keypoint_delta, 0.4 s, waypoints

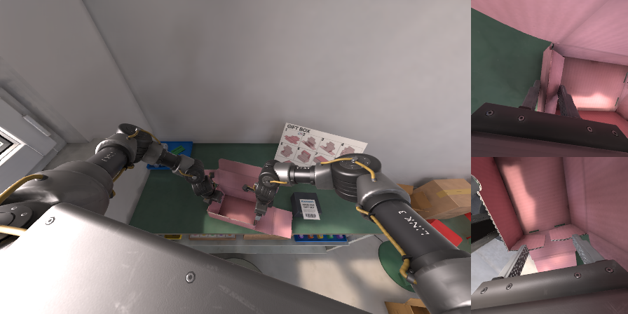R 118 750 286, 0 100 1, 28 -1 96, 87. L -102 793 349, 17 98 13, 93 -11 -36, 35. Base. Camera 1625, 0 78 63, 100 0 0

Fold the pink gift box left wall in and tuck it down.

R502512499498499494501501503 L506531495462503539494491519 B500500500
